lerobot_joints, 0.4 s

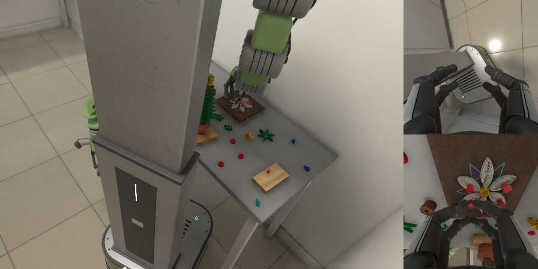R joints -13 4 21 63 146 123 -95, 429 -80 829, -23 10 -97, -41 -91 1, 5, tips 18 -11 145, 18 11 146, -18 5 144, -18 -7 145. L joints 100 -8 -1 47 135 62 -45, -29 273 600, -33 -26 -91, 54 74 -41, 50, tips 18 33 147, 18 -33 147, -18 -33 147, -18 33 147. Torso joints 844. Base. Camera -561 -285 1630, 66 20 -73, 43 -89 13
{"right_j1.pos": -12.8, "right_j2.pos": 3.8, "right_j3.pos": 20.7, "right_j4.pos": 62.5, "right_j5.pos": 146.1, "right_j6.pos": 122.5, "right_j7.pos": -94.8, "right_grip.pos": 4, "right_thumb_x.pos": 18.2, "right_thumb_y.pos": -10.7, "right_thumb_z.pos": 145.3, "right_index_x.pos": 18.4, "right_index_y.pos": 10.6, "right_index_z.pos": 145.6, "right_middle_x.pos": -18.4, "right_middle_y.pos": 5.4, "right_middle_z.pos": 144.4, "right_ring_x.pos": -18.4, "right_ring_y.pos": -7.4, "right_ring_z.pos": 144.6, "left_j1.pos": 100.5, "left_j2.pos": -8.1, "left_j3.pos": -1.0, "left_j4.pos": 46.6, "left_j5.pos": 135.3, "left_j6.pos": 62.0, "left_j7.pos": -44.8, "left_grip.pos": 40, "left_thumb_x.pos": 18.4, "left_thumb_y.pos": 33.1, "left_thumb_z.pos": 146.6, "left_index_x.pos": 18.4, "left_index_y.pos": -33.0, "left_index_z.pos": 146.7, "left_middle_x.pos": -18.4, "left_middle_y.pos": -33.0, "left_middle_z.pos": 146.7, "left_ring_x.pos": -18.4, "left_ring_y.pos": 32.8, "left_ring_z.pos": 146.7, "t1.pos": 843.8, "forward.pos": 0.0, "left.pos": 0.0, "turn_left.pos": 0.0}

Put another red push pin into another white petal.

{"right_j1.pos": -12.8, "right_j2.pos": 3.8, "right_j3.pos": 20.7, "right_j4.pos": 62.5, "right_j5.pos": 146.2, "right_j6.pos": 122.6, "right_j7.pos": -95.0, "right_grip.pos": 10, "right_thumb_x.pos": 18.2, "right_thumb_y.pos": -14.5, "right_thumb_z.pos": 145.5, "right_index_x.pos": 18.4, "right_index_y.pos": 14.7, "right_index_z.pos": 145.5, "right_middle_x.pos": -18.4, "right_middle_y.pos": 9.6, "right_middle_z.pos": 144.6, "right_ring_x.pos": -18.4, "right_ring_y.pos": -11.4, "right_ring_z.pos": 144.8, "left_j1.pos": 100.5, "left_j2.pos": -8.1, "left_j3.pos": -1.0, "left_j4.pos": 46.7, "left_j5.pos": 135.3, "left_j6.pos": 62.0, "left_j7.pos": -44.9, "left_grip.pos": 40, "left_thumb_x.pos": 18.4, "left_thumb_y.pos": 32.9, "left_thumb_z.pos": 146.5, "left_index_x.pos": 18.4, "left_index_y.pos": -33.3, "left_index_z.pos": 146.7, "left_middle_x.pos": -18.4, "left_middle_y.pos": -33.3, "left_middle_z.pos": 146.7, "left_ring_x.pos": -18.4, "left_ring_y.pos": 33.1, "left_ring_z.pos": 146.7, "t1.pos": 843.8, "forward.pos": 0.1, "left.pos": -0.1, "turn_left.pos": 0.0}
